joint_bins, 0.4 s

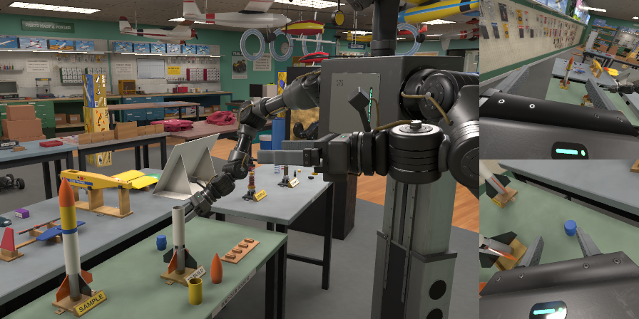R joints 48 67 -113 92 30 -24 -93, 509 -506 122, 81 0 -59, -1 -100 -1, 64. L joints 4 52 26 135 -51 0 -101, 481 313 538, 74 -67 -7, -67 -74 -4, 110. Torso joints 870. Base. Camera 747 910 668, -31 -93 -22, -95 32 0

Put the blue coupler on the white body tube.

129 116 122 98 125 136 149 147 128 128 128 128 128 128 128 255 128 128 128 128
